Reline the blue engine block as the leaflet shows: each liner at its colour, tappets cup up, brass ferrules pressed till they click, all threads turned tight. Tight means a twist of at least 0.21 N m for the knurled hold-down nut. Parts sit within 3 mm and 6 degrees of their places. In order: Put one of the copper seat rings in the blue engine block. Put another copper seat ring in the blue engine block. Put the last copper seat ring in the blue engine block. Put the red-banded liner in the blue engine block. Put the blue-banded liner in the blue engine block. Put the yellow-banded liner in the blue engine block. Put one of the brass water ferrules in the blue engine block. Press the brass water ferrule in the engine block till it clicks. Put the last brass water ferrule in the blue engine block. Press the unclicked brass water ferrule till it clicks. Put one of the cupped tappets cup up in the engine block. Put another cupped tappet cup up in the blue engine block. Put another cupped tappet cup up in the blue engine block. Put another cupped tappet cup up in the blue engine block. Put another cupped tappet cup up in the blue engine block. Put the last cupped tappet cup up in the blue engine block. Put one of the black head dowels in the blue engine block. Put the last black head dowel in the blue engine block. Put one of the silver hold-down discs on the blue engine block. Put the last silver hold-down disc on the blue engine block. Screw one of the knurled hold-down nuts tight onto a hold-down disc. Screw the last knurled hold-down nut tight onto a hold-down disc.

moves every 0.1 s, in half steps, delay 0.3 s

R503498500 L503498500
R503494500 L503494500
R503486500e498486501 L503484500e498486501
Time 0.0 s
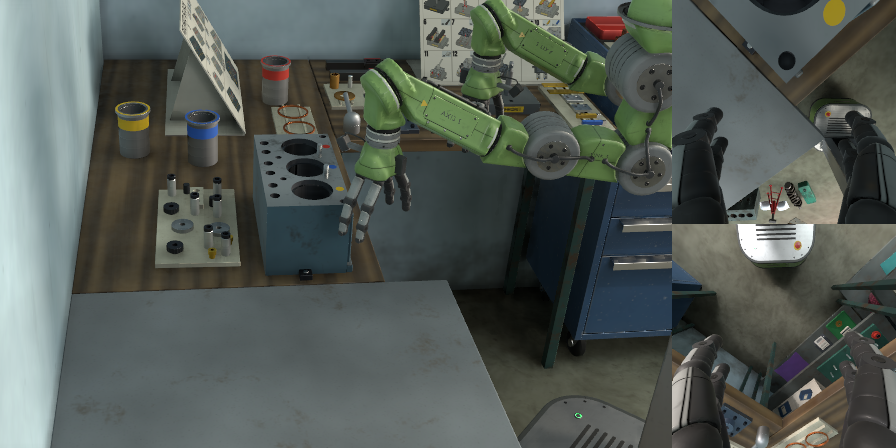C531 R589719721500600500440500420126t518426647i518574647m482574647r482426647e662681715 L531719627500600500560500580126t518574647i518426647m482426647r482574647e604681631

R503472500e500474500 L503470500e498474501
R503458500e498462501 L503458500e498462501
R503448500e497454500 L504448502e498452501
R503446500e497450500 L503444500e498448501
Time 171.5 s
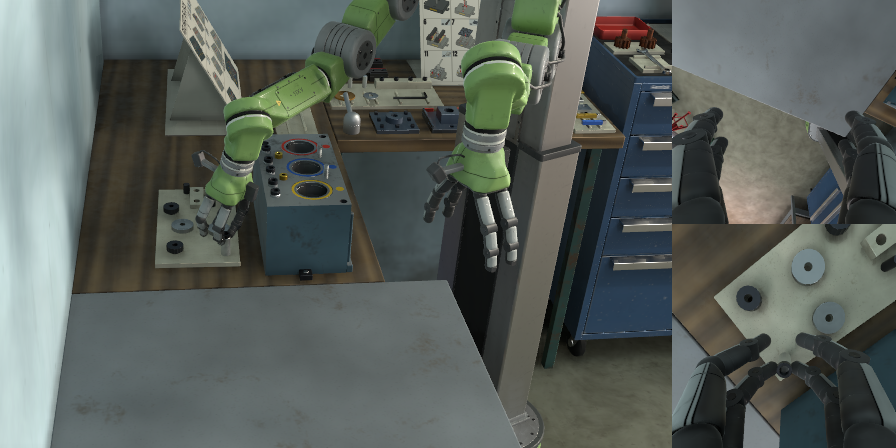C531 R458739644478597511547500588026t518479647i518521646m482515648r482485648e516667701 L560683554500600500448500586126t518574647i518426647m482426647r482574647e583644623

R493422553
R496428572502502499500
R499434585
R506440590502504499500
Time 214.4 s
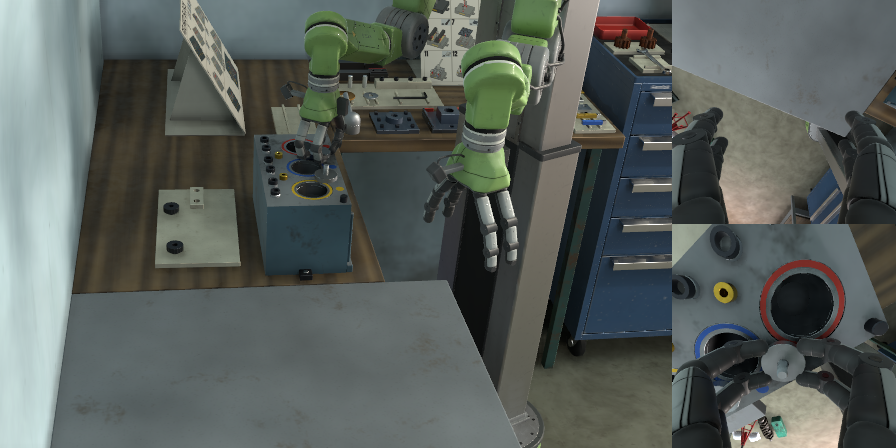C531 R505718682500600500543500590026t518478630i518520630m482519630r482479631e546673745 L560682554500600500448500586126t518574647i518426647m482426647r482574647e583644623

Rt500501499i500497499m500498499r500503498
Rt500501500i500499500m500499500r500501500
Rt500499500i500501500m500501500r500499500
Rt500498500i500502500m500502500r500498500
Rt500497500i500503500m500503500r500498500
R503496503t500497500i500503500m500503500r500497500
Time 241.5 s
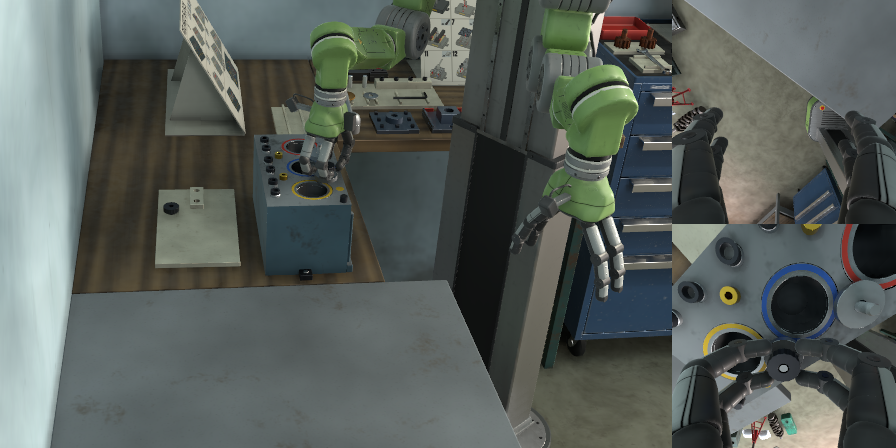C531 R508715660500600500528500596021t519481631i518519630m482519630r482482630e545667726 L592682537500600500433500574126t518574647i518426647m482426647r482574647e602644609

R501500502498392501500e500500500
R500500503500392500500e500500500
R500498503500392500500e500498500
R500498503500392500500e500498500
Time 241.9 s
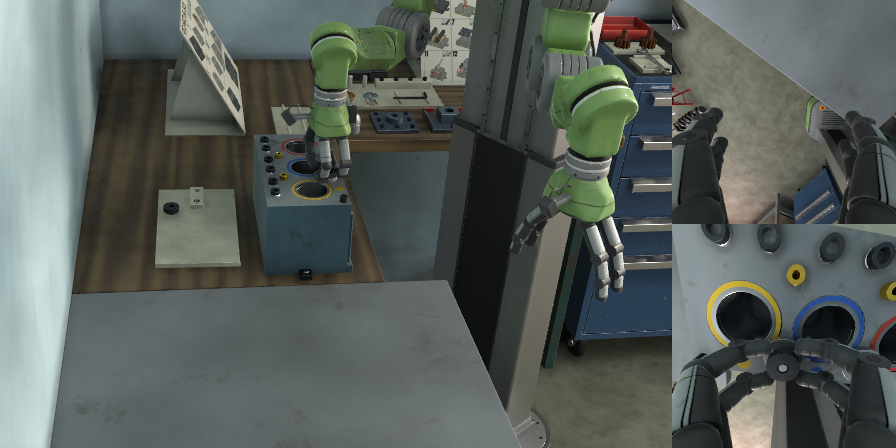C531 R508715660500600500451500587021t519481631i518519630m482519630r482482630e545666727 L592682537500600500433500574126t518574647i518426647m482426647r482574647e602643610

R500500503500390500500
R500500503500398500500
R501498502500436500500
R501498502
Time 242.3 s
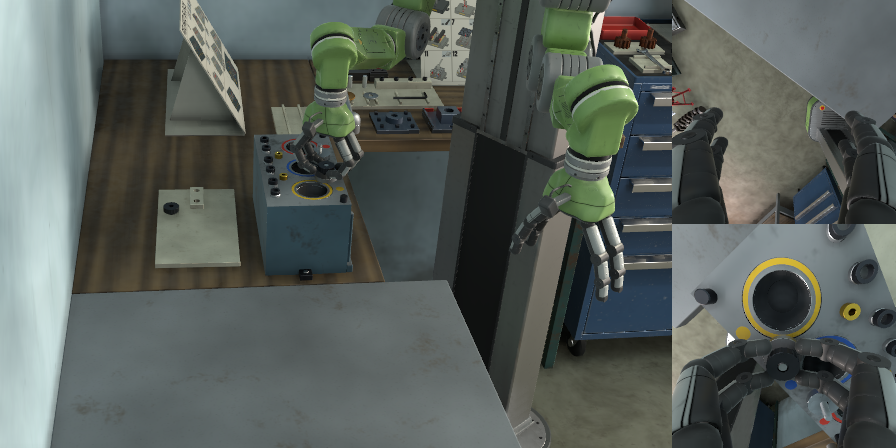C531 R508715660500600500403500526021t519481631i518519630m482519630r482482630e545666727 L592683537500600500433500574126t518574647i518426647m482426647r482574647e602643610

hold
R500500503500500500500
hold
hold
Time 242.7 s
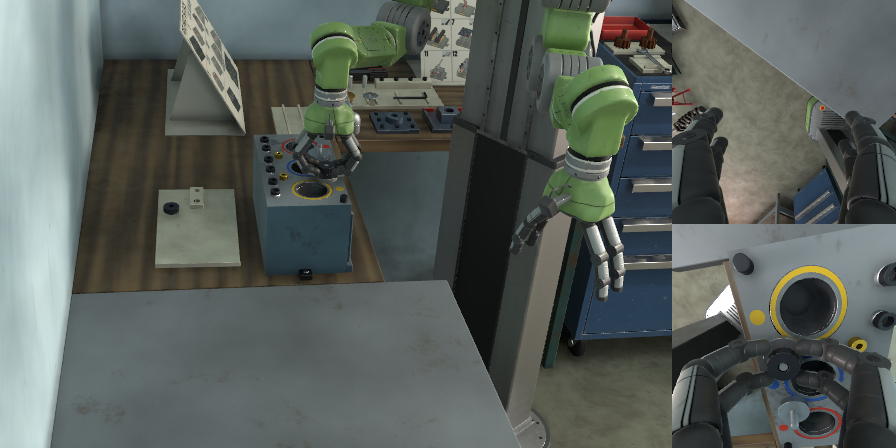C531 R508715660500600500400500498021t519481631i518519630m482519630r482482630e545664727 L592682537500600500433500574126t518574647i518426647m482426647r482574647e602643610

Rt500502500i500498500m500498500r500502500
R501498504498502501500t500504500i500495500m500495500r500505500
R501498504498504501500t500504500
R500500503500510500500t500504500i500495500m500495500r500505500
R501500502500528500500t500499500i500495500m500495500r500505500
R500500503500550500500i500501500m500495500r500505500
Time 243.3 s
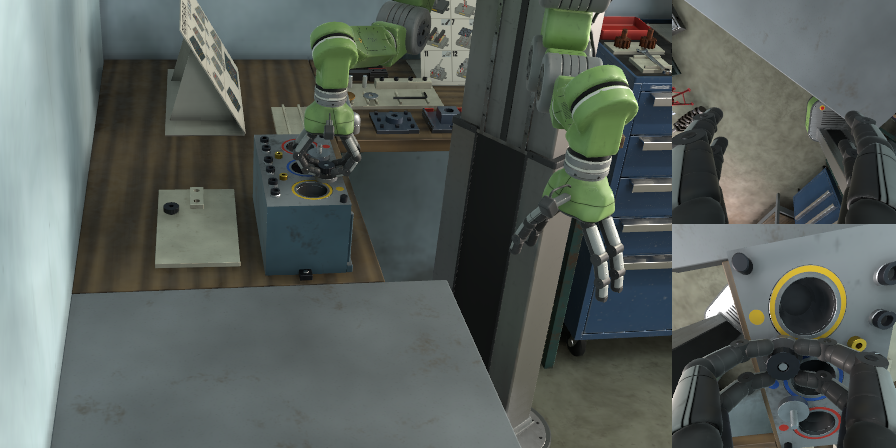C531 R508715660499600500400499499015t519485631i518515630m482516630r482485630e545664727 L592682537500600500433500574126t518574647i518426647m482426647r482574647e602643610

R500500503499578498500m500495500r500499500
R500500503499598498500t500503499i500498499m500499499r500501499
R500500503500606500500t500506497i500491496m500495496r500506496
R500500500500608500500t500509496i500487494m500491494r500511494
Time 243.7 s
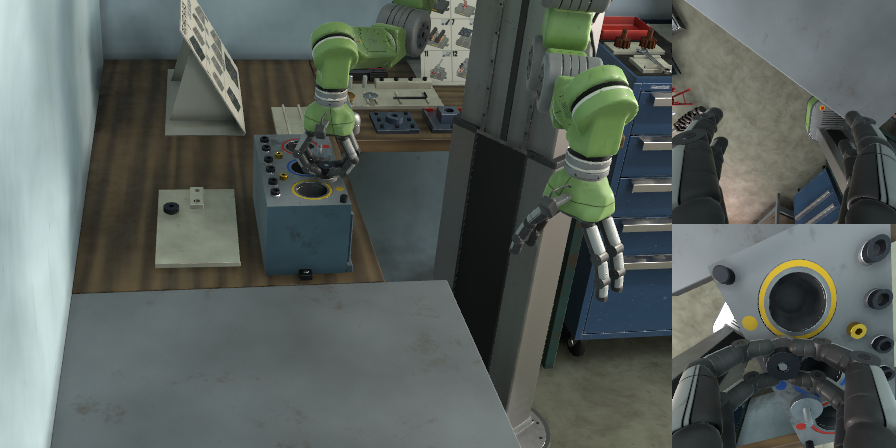C531 R508715660500600500406500534014t519483631i518514630m482511631r482489630e545666727 L592682537500600500433500574126t518574647i518426647m482426647r482574647e602643609

R500498500500608500500t500508496i500488494m500490494r500511494
R498498501500606500500t500508496i500488494m500490495r500510495
R498498501500608500500m500492496
R498496501500608500500m500493497
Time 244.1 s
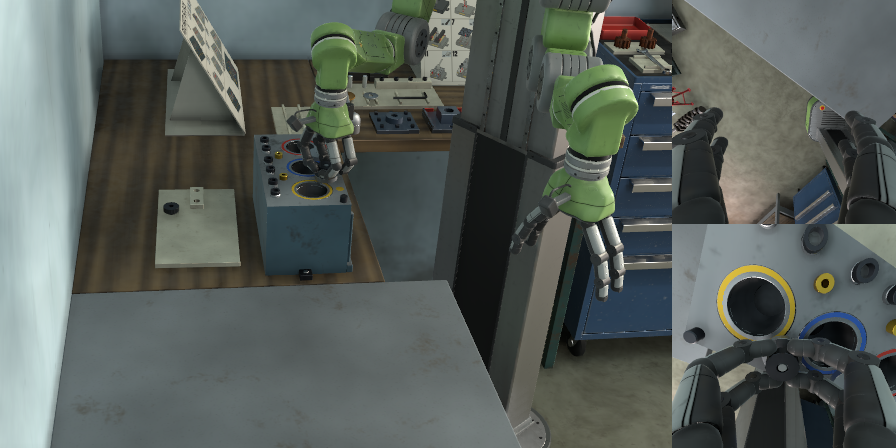C531 R508715660500600500457500590008t519487630i518511629m482507628r482492629e544671726 L592682537500600500433500574126t518574647i518426647m482426647r482574647e602643609

R497498503500608500500
R497498503500608500500e499508496
R497498503500608500500
R495498504500608500500e499502498
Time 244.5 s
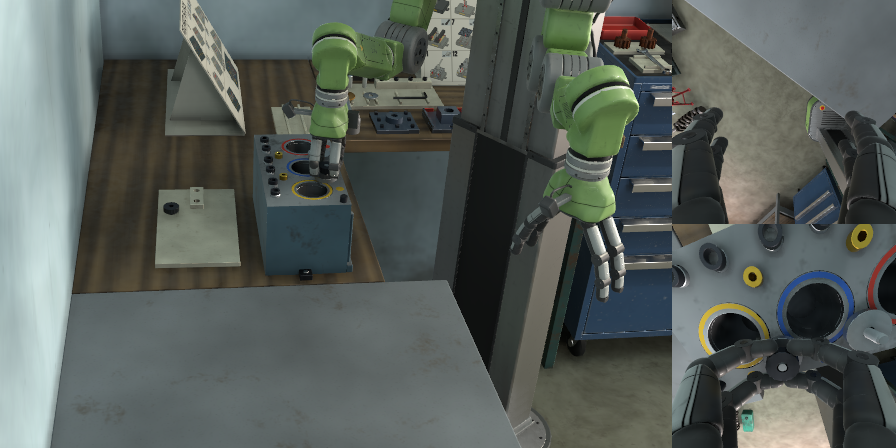C531 R509715660500600500533500594008t519487630i518511630m482507628r482492629e544675725 L592682537500600500433500574126t518574647i518426647m482426647r482574647e602643609

R495498504500608500500e500498500
R497498505500608500500e501496502
R497498505497608500500e501500502
R497498505497608500500e501500502
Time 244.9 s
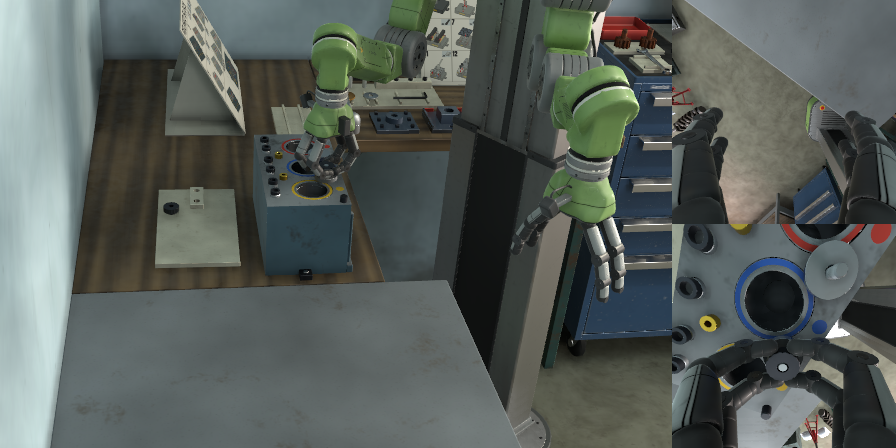C531 R509716660500600500590500543008t519487630i518511630m482507629r482493629e544676725 L592682537500600500433500574126t518574647i518426647m482426647r482574647e602643610

R498498507500608500500e500498500
R498498507500608500500i500487493e500498500
R498498507500608500500e501500502
R498498507497608500500e501500502
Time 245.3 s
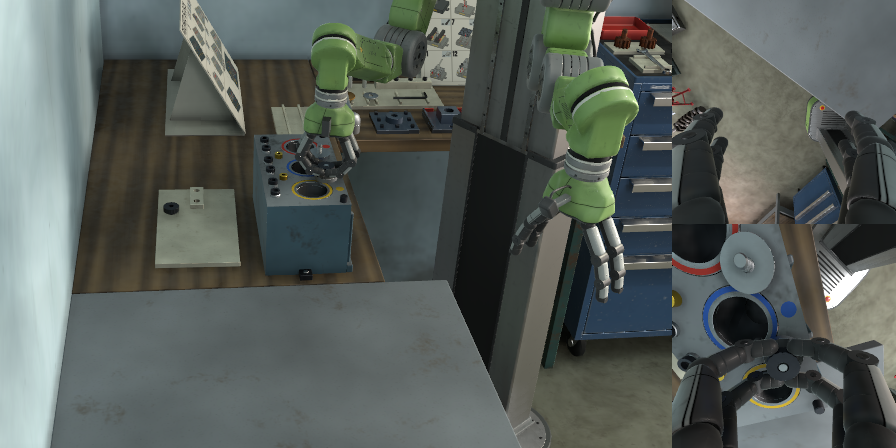C531 R508716659500600500594500466008t519487630i518511630m482507629r482493629e544675725 L592683537500600500433500574126t518574647i518426647m482426647r482574647e602643610

R500498506497606500500e501500502
R501498507500608500500e501500502
R501498507500608500500e500500500
R502498506500608500500e501500502
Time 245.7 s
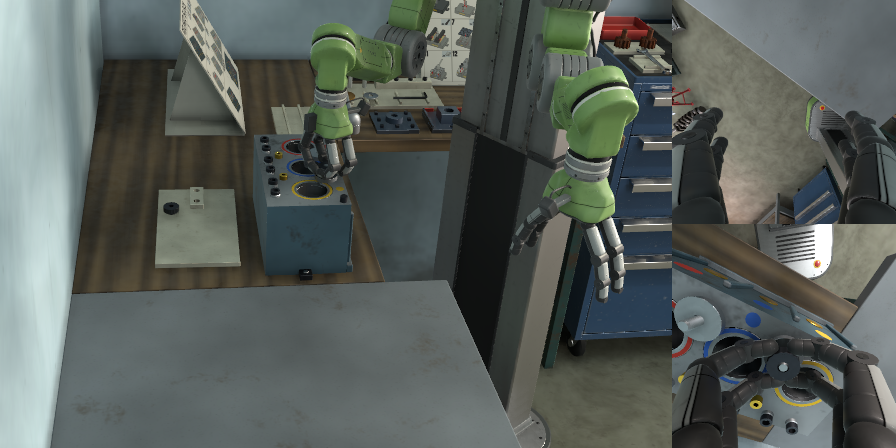C531 R508716659500600500543500410008t519487630i518511630m482507629r482493629e544676725 L592683537500600500433500574126t518574647i518426647m482426647r482574647e602643610

R502498506497608500500e501500502
R501498504497608500500e501498502
R501498504500608500500
R501498504500608500500t500507495i500487491m500494497e497508497
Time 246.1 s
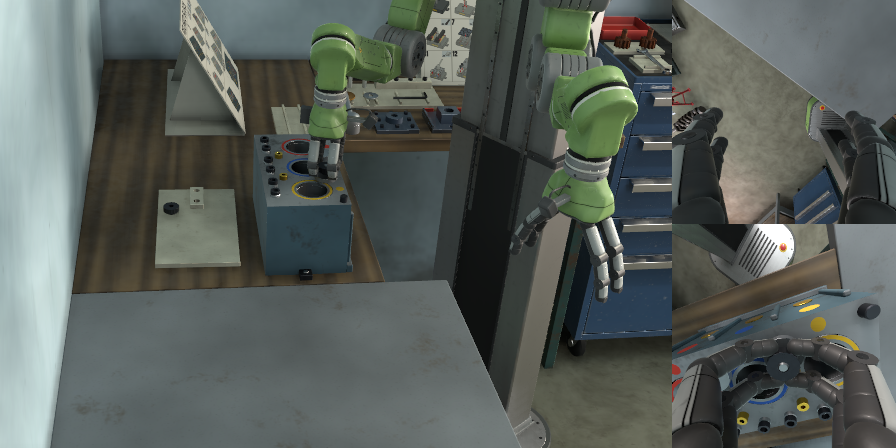C531 R508716660500600500466500406008t519487630i518511630m482507629r482493629e544676725 L592683537500600500433500574126t518574647i518426647m482426647r482574647e602643610

R501498504498606501500
R503498503500600500500
R503498503500564500500
hold
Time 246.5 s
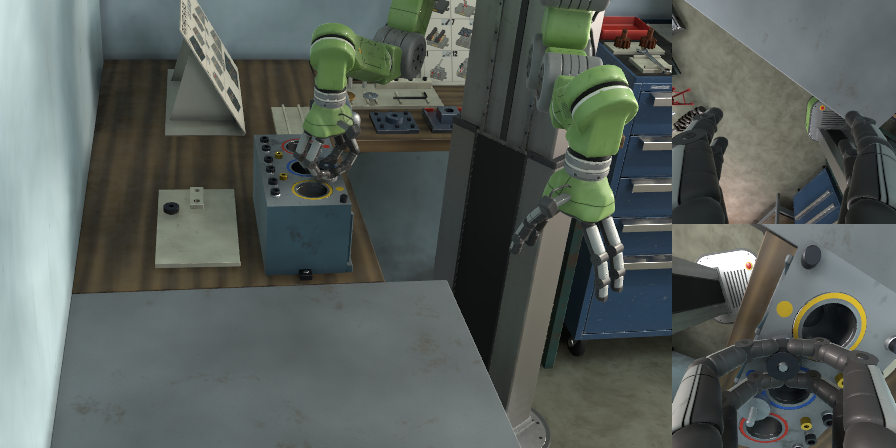C531 R508716660499600500409499458007t519487630i518511630m482507629r482493629e544677724 L592683537500600500433500574126t518574647i518426647m482426647r482574647e602643610

hold
R501498502500500500500
Rt500506497i500490494m500496498r500506497
Rt500502499i500496498m500498499r500502499
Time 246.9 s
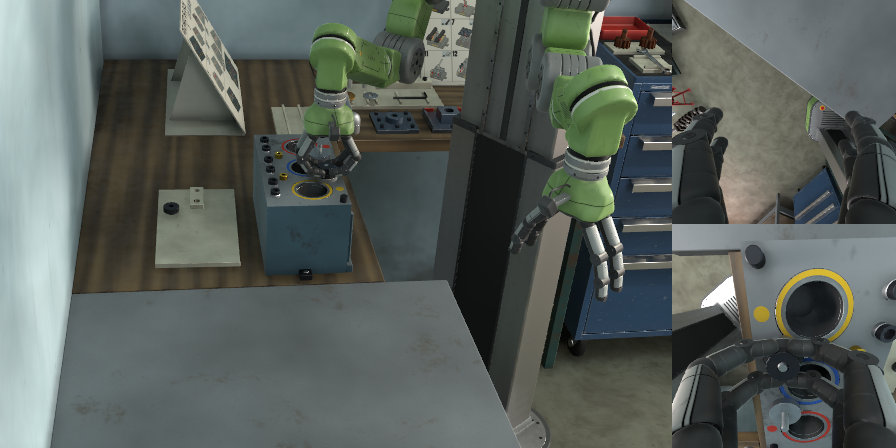C531 R508716660500600500401500485007t519487630i518511629m482507629r482493629e543679724 L592682537500600500433500574126t518574647i518426647m482426647r482574647e602643610

R501498502500498500500t500499500i500500501m500501500r500499500
R501498502500496500500t500499500i500501500m500501500
R501498502500492500500t500498500i500501500m500502500r500498500
R501500502500478500500t500498499i500502499m500502500r500498499
R501500502500458500500t500494500i500505499m500508500r500492499
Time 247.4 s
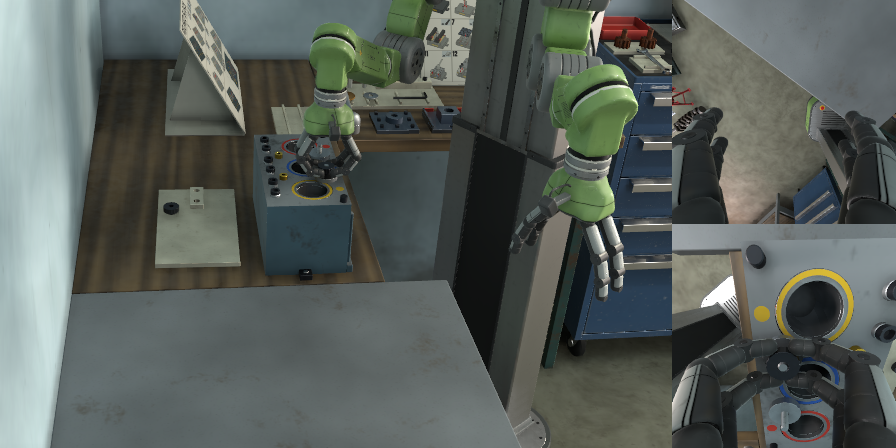C531 R508716660500600500401500484011t519486630i518513631m482508629r482491630e543679724 L592682537500600500433500574126t518574647i518426647m482426647r482574647e602643610

R501498502500430500500t500494501i500506500m500511501r500490500
R501498502500406500500t499496501i500506500m500512501r500489501
R500500503500396500500t499500500i500502500m500505501r500495501
R500500503500394500500i500500501r500499501
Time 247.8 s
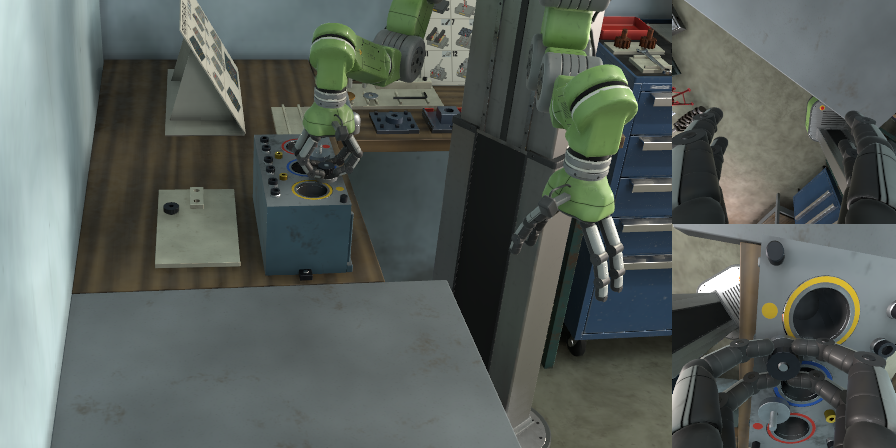C531 R508716660500600500411500455020t519481630i518517630m482514629r482485629e543677724 L592682537500600500433500574126t518574647i518426647m482426647r482574647e602643610

R500500503500392500500t500502500
R500498503500392500500
R500498503498394501500i500499500m500499500r500501500
R500498503498394501500
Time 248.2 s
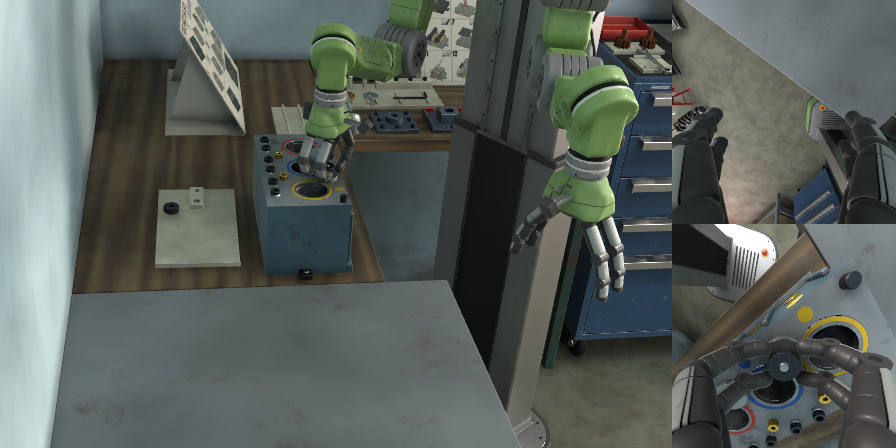C531 R508716660500600500468500405022t518481630i518519631m482519630r482481630e544674725 L592682537500600500433500574126t518574647i518426647m482426647r482574647e602643610

R500500503500394500500
R500500503500394500500
R501500502500392500500
R503498503500392500500
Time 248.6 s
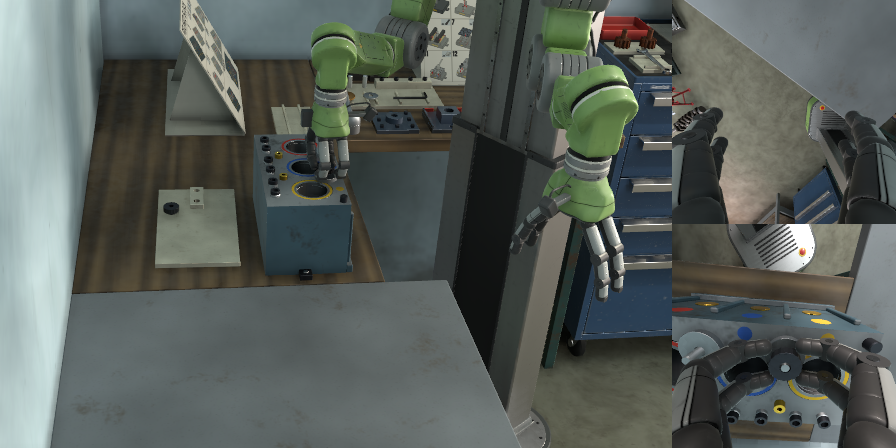C531 R508716660500600500544500410021t518481631i518519631m482519630r482481630e544670726 L592682537500600500433500574126t518574647i518426647m482426647r482574647e602643610

R500498503500394500500
R500500503500394500500e500494500
R500500503501394502500e500502500
R501498502498394501500e500504500
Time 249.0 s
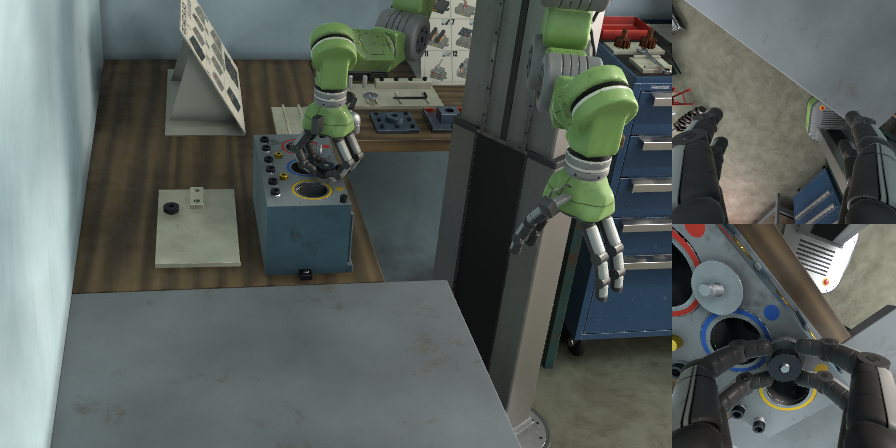C531 R508715660500600500595500467021t518481631i518519631m482518630r482481630e545667727 L592682537500600500433500574126t518574647i518426647m482426647r482574647e602643610

R501498502500392500500
R501500504500392500500e500498500
R500498503500394500500e500506500
R500500503500394500500
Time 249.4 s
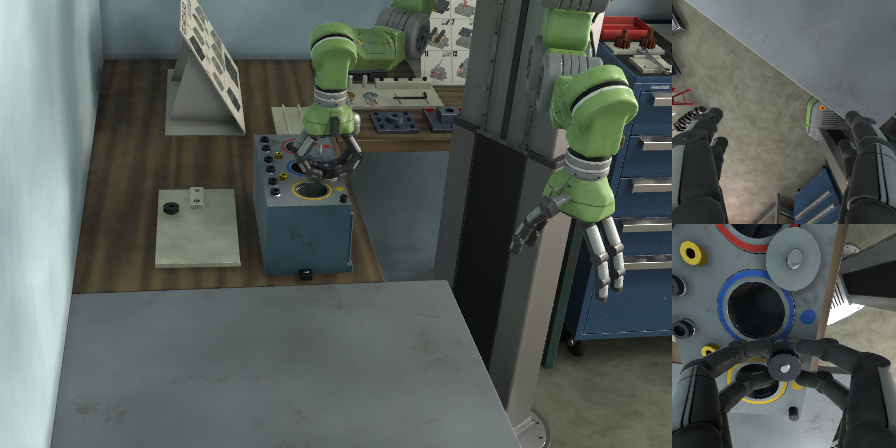C531 R508716660500600500590500543021t518481631i518519631m482518630r482481630e545666727 L592682537500600500433500574126t518574647i518426647m482426647r482574647e602643610

R500498503498392501500e500502500 Le500498500
R501500504500392500500
R500500503500394500500e500502500 Le500498500
R501500502500394500500e499502498
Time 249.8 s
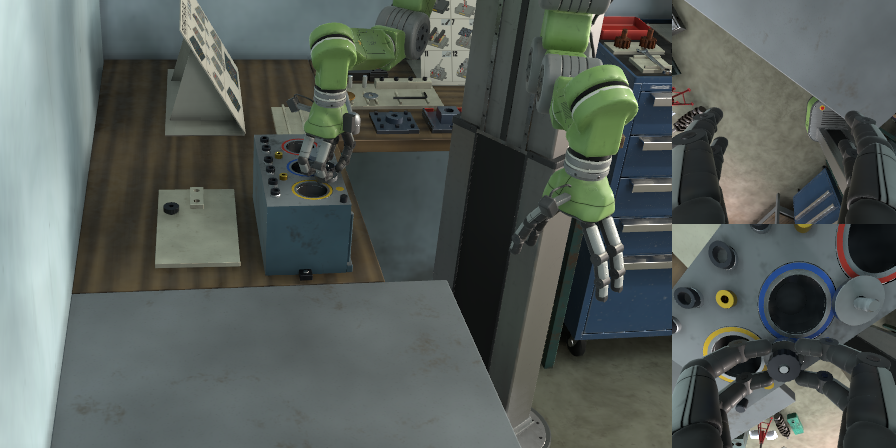C531 R508715660500600500533500594021t518481631i518519631m482518630r482481630e545667727 L592682537500600500433500574126t518574647i518426647m482426647r482574647e602644609

R501498502498394501500
R500498503500392500500e500500500
R500500503500392500500
R500500503500392500500e500504500 Le500498500
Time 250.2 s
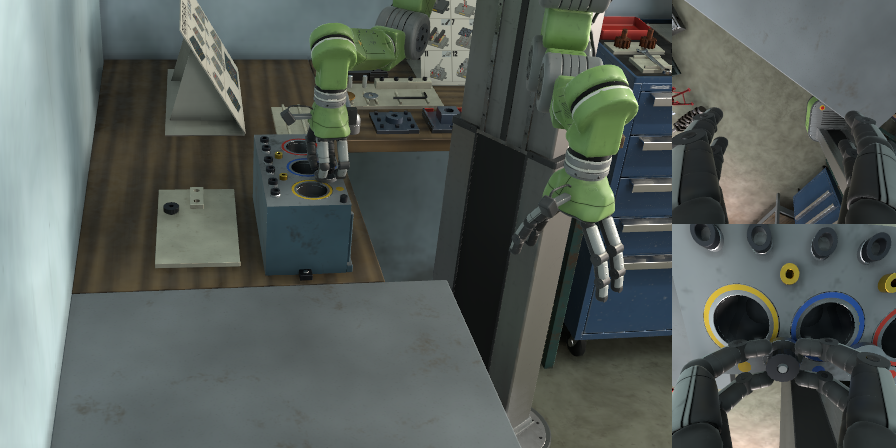C531 R508716660500600500457500590021t518481631i518519631m482518630r482481630e545666727 L592682537500600500433500574126t518574647i518426647m482426647r482574647e602643610

R500498503500394500500
R500500503500400500500e500498500
R501500502500436500500
hold
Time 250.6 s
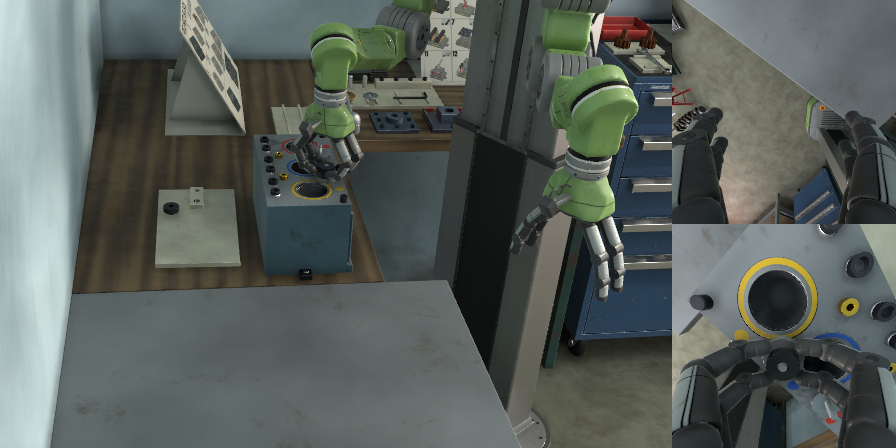C531 R508715660500600500406500534021t518481631i518519631m482518630r482481630e545666727 L592682537500600500433500574126t518574647i518426647m482426647r482574647e602643610

hold
hold
Rt500504500i500495500m500496501r500505501
Rr500505501
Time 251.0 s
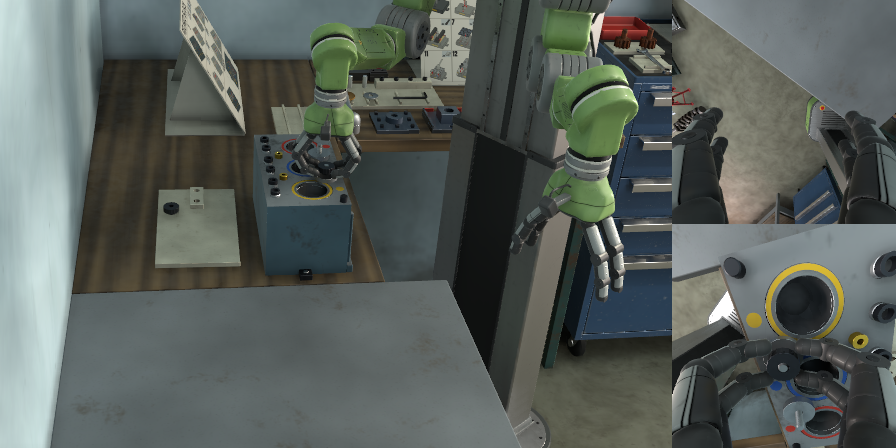C531 R508716660500600500400500506021t518481631i518519631m482518630r482481630e545666727 L592682537500600500433500574126t518574647i518426647m482426647r482574647e602643610

R500500503498504501500t500504500i500495500m500495500r500505500
R500500503498510501500t500503500i500495500m500495500r500506500
R501500504500528500500t500498500i500495500m500495500r500506500
R501498504500550500500i500498500m500495500r500501500
R500498503500576500500i500500499m500495499r500499499
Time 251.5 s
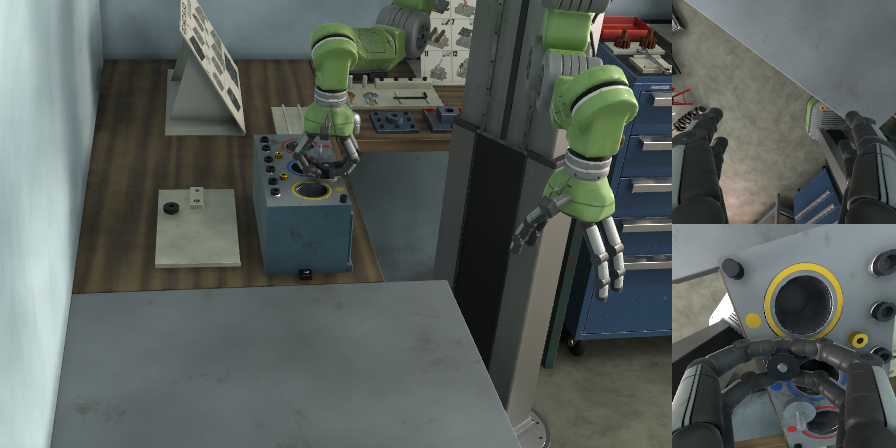C531 R508716660499600500400499510012t518485631i518513631m482514631r482486631e545666727 L592682537500600500433500574126t518574647i518426647m482426647r482574647e602643610

R500500503499596498500t500504498i500495497m500496497r500505496
R500500503499606498500t500508497i500491495m500492495r500511494
R501498502500606500500t500510495i500487492m500489492r500515492
R501498502500606500500t500507496i500489493
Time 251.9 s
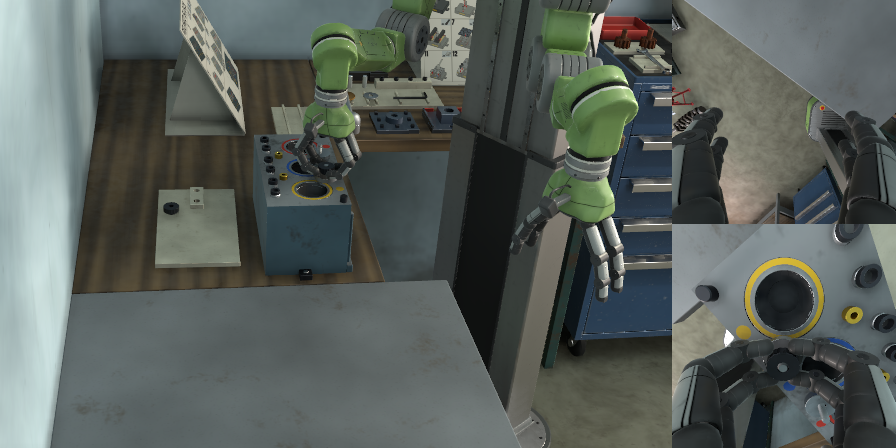C531 R508716660500600500418500557012t518484631i518512631m482510631r482487631e545669726 L592682537500600500433500574126t518574647i518426647m482426647r482574647e602643610

R500498503500606500500t500507496i500488493m500489493r500513493
R500496503500608500500t500506497i500488494m500489494
R498496501500608500500
R498496501500606500500i500489494e497506497
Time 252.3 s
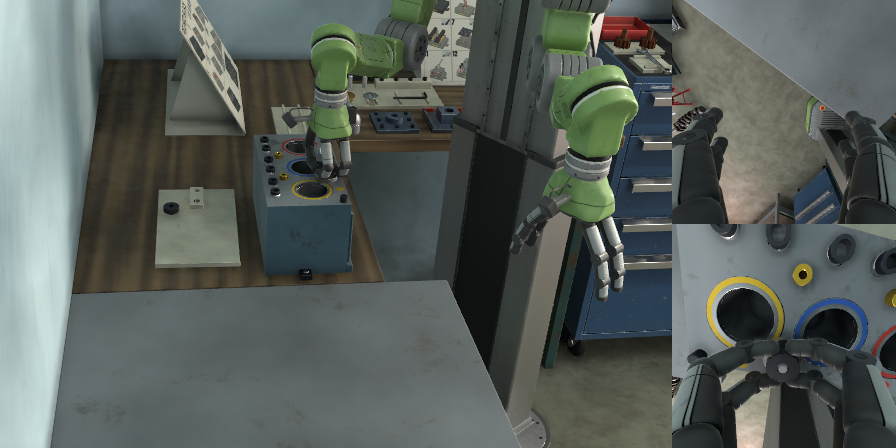C531 R508716660500600500482500598005t518488629i518509629m482509629r482491630e544673726 L592682537500600500433500574126t518574647i518426647m482426647r482574647e602643610

R497498503500606500500
R497498503500606500500e499500498
R497498503500606500500e500496500
R498498504500606500500e501494502
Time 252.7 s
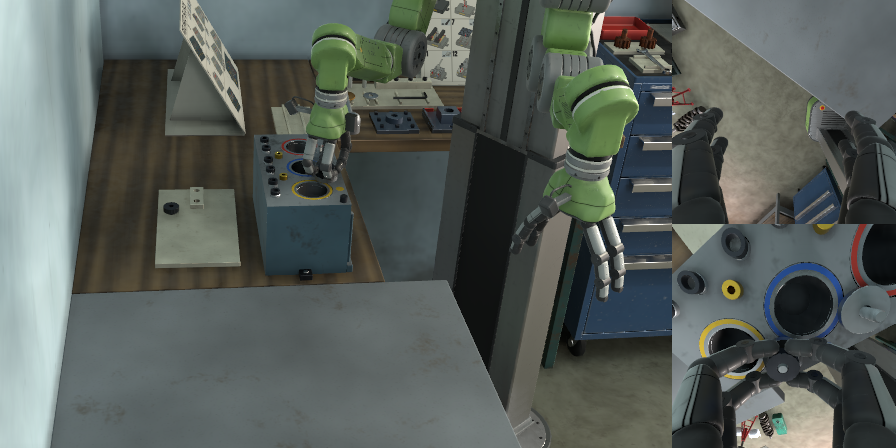C531 R509716660500600500556500583004t519488629i518509630m482508629r482491630e544676725 L592682537500600500433500574126t518574647i518426647m482426647r482574647e602643610

R498498504500608500500e500500500
R498498504500608500500e500500500
R498498504500606500500e500498500
R498498504497606500500e501498502
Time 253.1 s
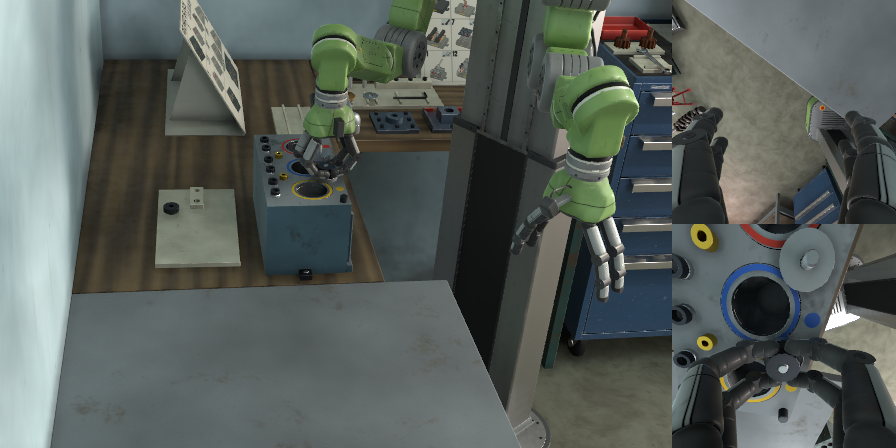C531 R509716660500600500598500519004t519489629i518509630m482509630r482491630e544676725 L592683537500600500433500574126t518574647i518426647m482426647r482574647e602643610

R497496505497606500500e501500502
R497498505500606500500e500500500
R500498506500606500500e499500498
R500498506500608500500e500500500
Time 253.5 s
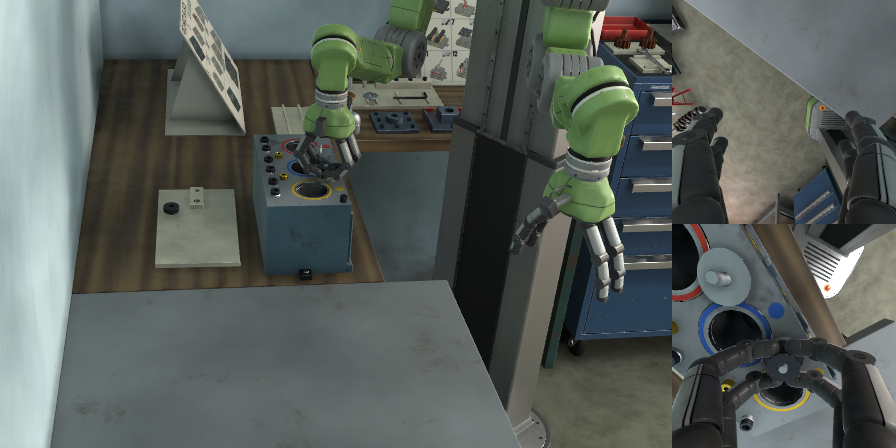C531 R508716660500600499583500445004t519489629i518509630m482509630r482491630e544676725 L592683537500600500433500574126t518574647i518426647m482426647r482574647e602643610

R500498506499608498500e500500500
R500498506499606498500e500498500
R500498506498606501500e501498502
R500498506500606500500e501500502
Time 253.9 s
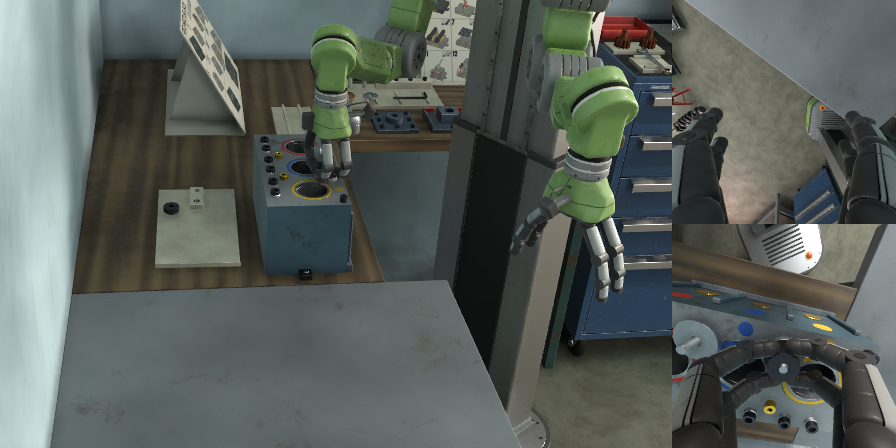C531 R508716660500600500520500402004t519489629i518509630m482509630r482491630e544676725 L592683537500600500433500574126t518574647i518426647m482426647r482574647e602643610

R500498506500606500500e500500500
R500498506500606500500
R501498504498606501500
R501498504497608500500
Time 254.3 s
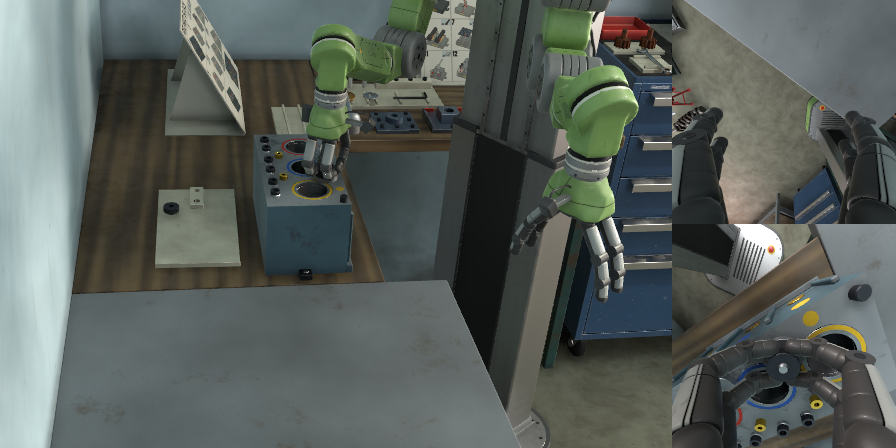C531 R508716660500600500446500416004t519489629i518509630m482509630r482491630e544676725 L592683537500600500433500574126t518574647i518426647m482426647r482574647e602643610

R501498504499600498500
R501498504500562500500
R501498504500524500500
hold
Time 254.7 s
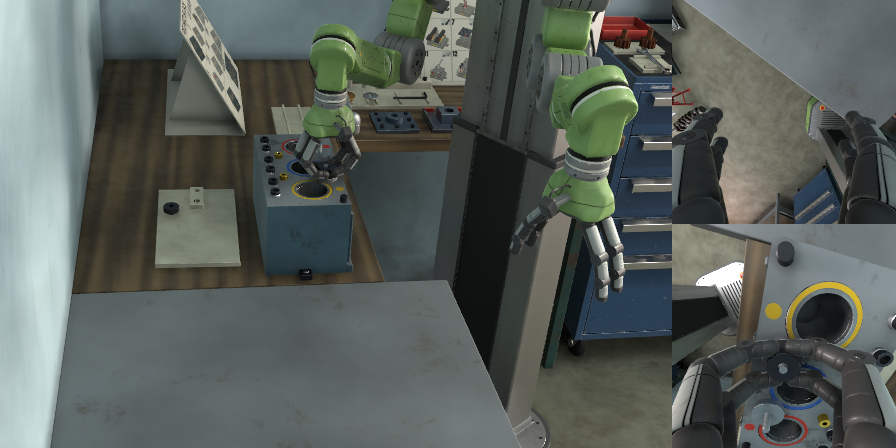C531 R508716660500600500403500477004t519489629i518509630m482508630r482491630e543680724 L592682537500600500433500574126t518574647i518426647m482426647r482574647e602643610

hold
Rt500504498i500491495m500492496r500510495
R501498504500496500500t500501499i500497498m500497498r500503498
R501498504500494500500t500499500i500501500m500501500r500499500
R501498504500492500500t500499500m500501500
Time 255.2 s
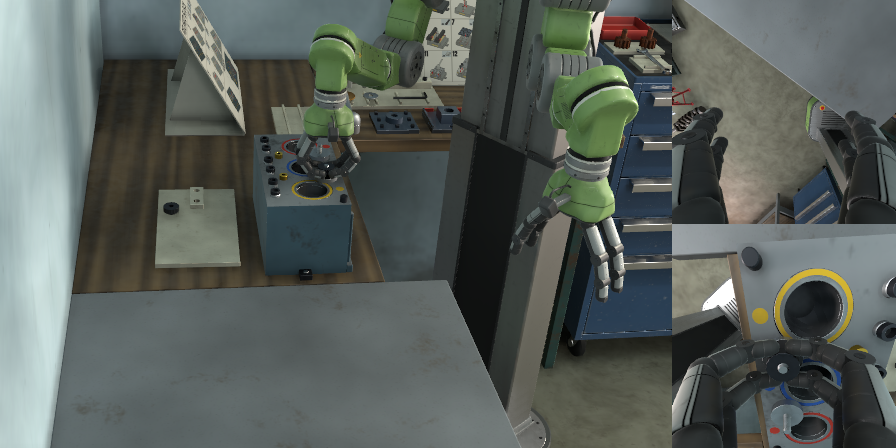C531 R508716660500600500401500488004t519489629i518509630m482508630r482491630e543681723 L592682537500600500433500574126t518574647i518426647m482426647r482574647e602643610

R501498504500478500500t500498500i500501500m500502500r500499500
R500498503500458500500t500498499i500501499m500502499r500499499
R500498503500428500500t500494500i500506499m500507499r500494499
R501500504500402500500t500493501i500507499m500509500r500492499
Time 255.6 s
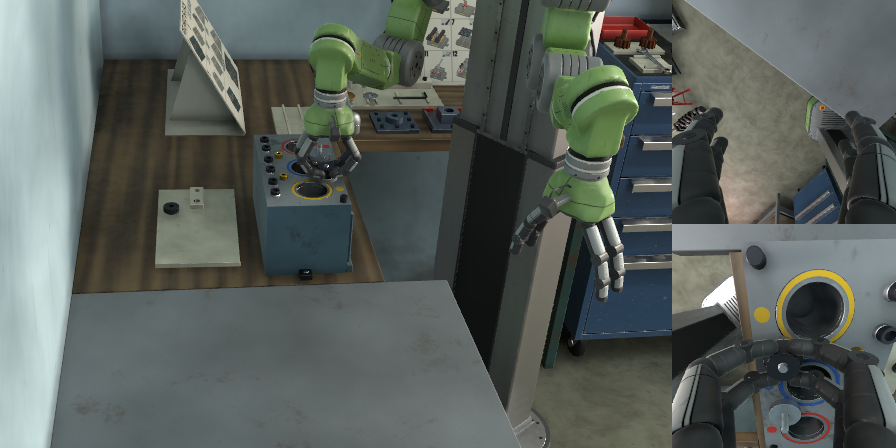C531 R508716660500600500402500479009t519487630i518512631m482510630r482489631e543680723 L592682537500600500433500574126t518574647i518426647m482426647r482574647e602643610

R501500504498390501500t500493501i500507499m500509500r500492499
R500500503498388501500t500498501i500503500m500504501r500496500
R500498503500386500500t500502500r500500501
R501498502500388500500i500499501m500499501r500501501
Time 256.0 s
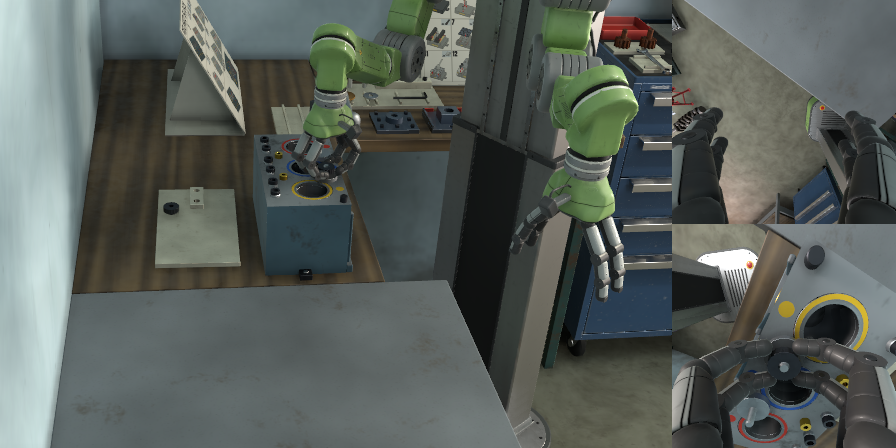C531 R508716660500600500434500425022t519480630i518518630m482518630r482482630e544677725 L592682537500600500433500574126t518574647i518426647m482426647r482574647e602643610

R501500502500388500500
R500500503500388500500m500499500
R500498503500388500500
R500498503500388500500
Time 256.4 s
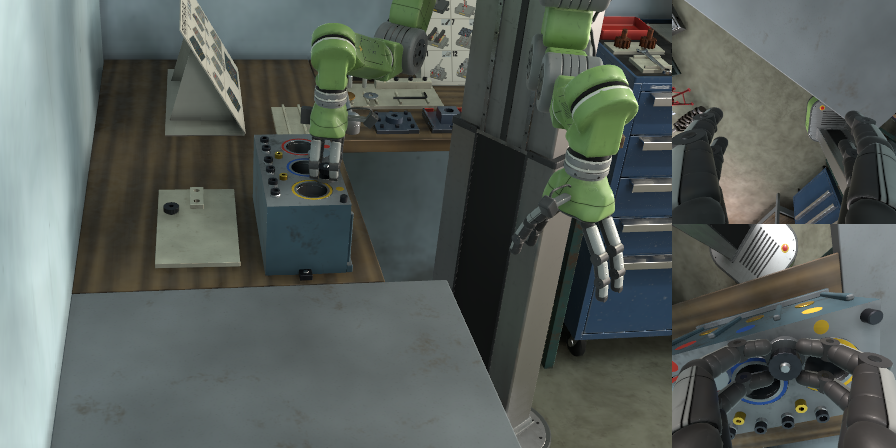C531 R508716660500600500511500401021t519482630i518519630m482519631r482481631e544674725 L592682537500600500433500574126t518574647i518426647m482426647r482574647e602643610

R500500503500388500500
R500500503500388500500
R501500502498388501500
R501498502498388501500
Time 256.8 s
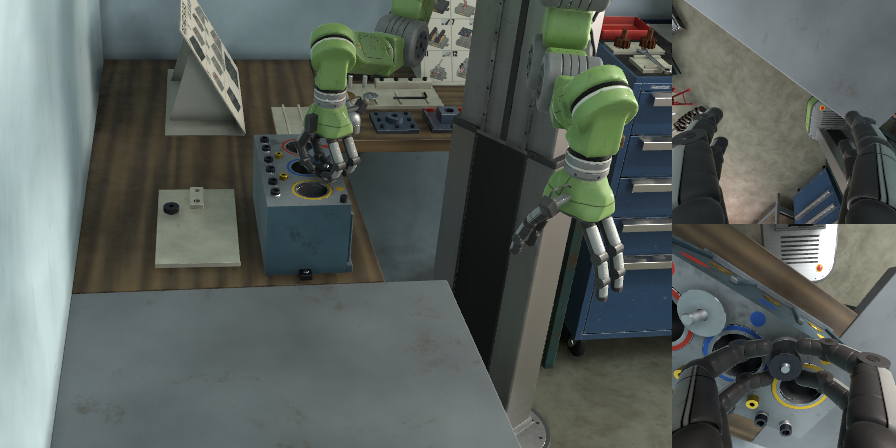C531 R508716660500600500580500440021t519482630i518519631m482519631r482481631e544670726 L592682537500600500433500574126t518574647i518426647m482426647r482574647e602643610

R500498503500386500500e501494502
R500500503501386502500e500502500
R500500503498388501500
R500498503500388500500e501498502
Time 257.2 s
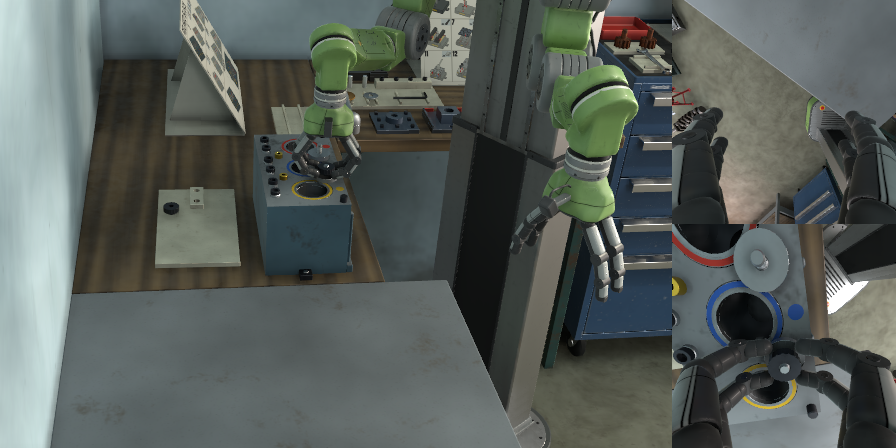C531 R508716660500600500598500518021t519482630i518519631m482519631r482481631e545667727 L592682537500600500433500574126t518574647i518426647m482426647r482574647e602643610

R501498504500388500500e499504498
R501498502500388500500
R501500502500388500500e500502500 Le500498500
R500500503500388500500
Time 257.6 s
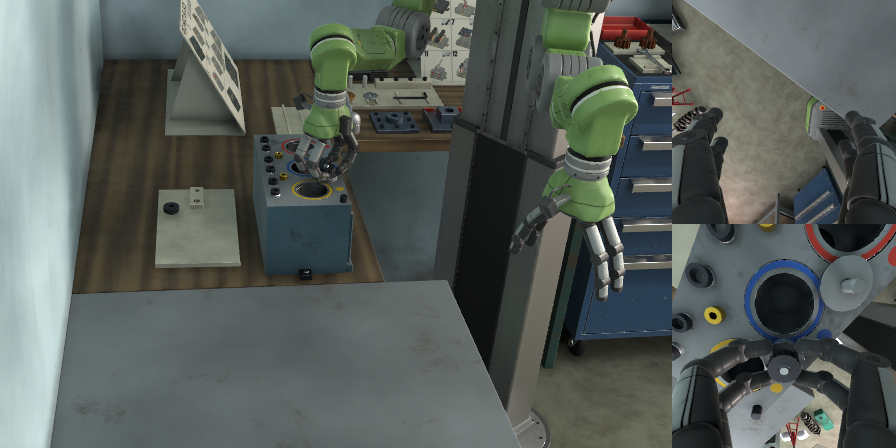C531 R508716660500600500554500584021t519482630i518519631m482519631r482481631e545667727 L592683537500600500433500574126t518574647i518426647m482426647r482574647e602644609

R500500503498386501500e501502502
R500498503498386501500e501502502
R501498504500388500500e500504500
R500498503500388500500e499502498
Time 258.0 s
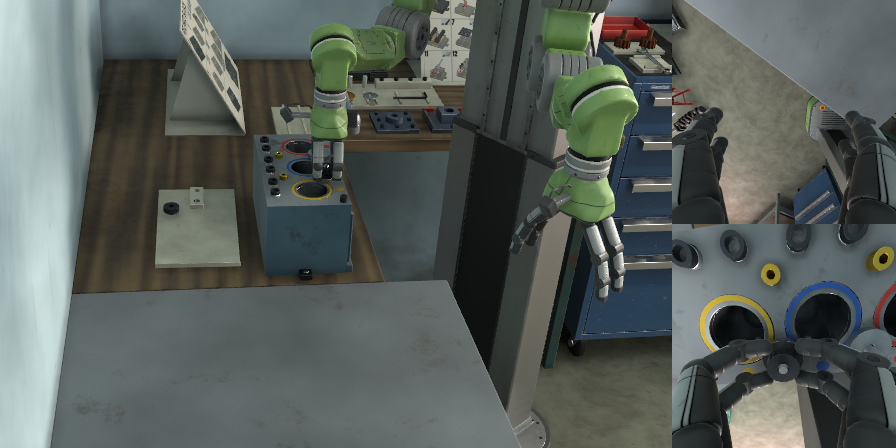C531 R508716660500600500475500597021t519482630i518519631m482519631r482481631e545666727 L592682537500600500433500574126t518574647i518426647m482426647r482574647e602644610

R501500502500388500500
R501500502500396500500e500498500 Le500498500
R500500503500432500500
hold
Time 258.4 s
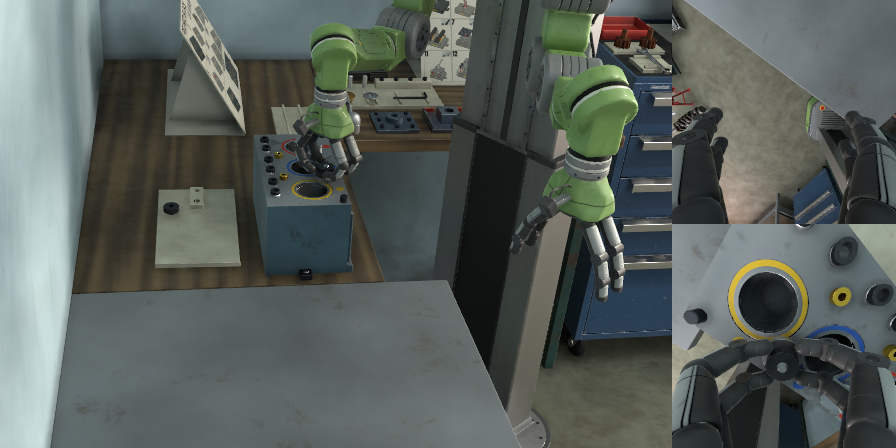C531 R508716660500600500412500547021t519482630i518519631m482519631r482481631e545666727 L592682537500600500433500574126t518574647i518426647m482426647r482574647e602644609

hold
hold
Rt500504500i500495500m500495500r500505500
R503500503500502500500
